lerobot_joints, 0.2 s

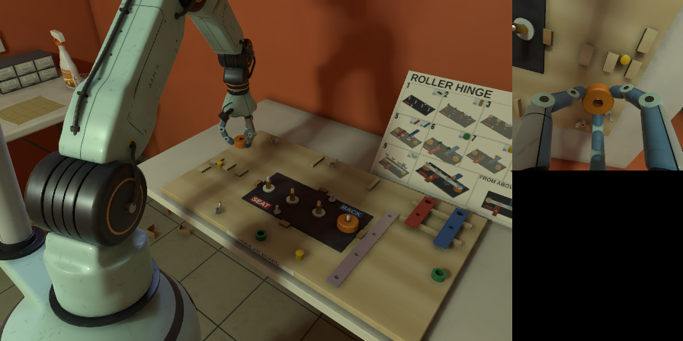R joints -21 38 89 -4 46 -51, 507 201 98, 0 0 -100, 26 97 0, 41, tips 0 -28 146, 25 14 146, -24 15 146. Torso joints 279. Base. Camera -188 -453 650, 62 54 -57, 64 -77 -4
{"j1.pos": -21.1, "j2.pos": 37.9, "j3.pos": 88.8, "j4.pos": -4.1, "j5.pos": 46.0, "j6.pos": -51.0, "grip.pos": 29, "thumb_x.pos": 0.0, "thumb_y.pos": -28.4, "thumb_z.pos": 146.3, "index_x.pos": 25.3, "index_y.pos": 14.2, "index_z.pos": 145.9, "middle_x.pos": -24.4, "middle_y.pos": 14.6, "middle_z.pos": 146.1, "t1.pos": 278.9, "forward.pos": 0.0, "left.pos": 0.0, "turn_left.pos": 0.0}

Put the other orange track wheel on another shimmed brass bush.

{"j1.pos": -17.0, "j2.pos": 33.3, "j3.pos": 97.7, "j4.pos": -3.7, "j5.pos": 41.5, "j6.pos": -50.7, "grip.pos": 19, "thumb_x.pos": 0.0, "thumb_y.pos": -15.4, "thumb_z.pos": 141.7, "index_x.pos": 9.8, "index_y.pos": 5.9, "index_z.pos": 139.5, "middle_x.pos": -8.6, "middle_y.pos": 5.0, "middle_z.pos": 139.0, "t1.pos": 278.9, "forward.pos": -0.2, "left.pos": 0.1, "turn_left.pos": 0.0}
